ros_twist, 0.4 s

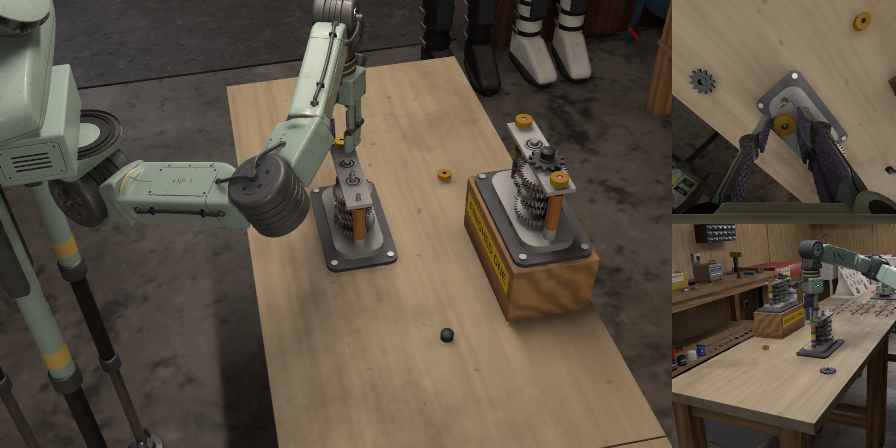R 665 95 155, 0 0 -100, 75 -67 0, 34. Base. Camera 459 -1108 1054, 11 73 -68, 98 -19 -4

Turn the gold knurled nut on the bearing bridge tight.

twist: {linear: {x: -0.001, y: 0.000, z: 0.000}, angular: {x: 0.00, y: 0.00, z: 0.01}}
gripper: {position: 0.016}
cmd_vel: {linear: {x: 0.000, y: 0.000}, angular: {z: 0.000}}
